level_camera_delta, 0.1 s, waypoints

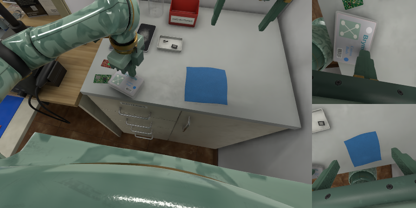R 210 255 336, 0 100 0, 98 0 -18, 110. L -81 411 292, -1 100 0, 49 0 87, 0. Camera 461, 0 92 39, 100 0 0

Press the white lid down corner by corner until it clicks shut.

R501501501 L525515486500500500500
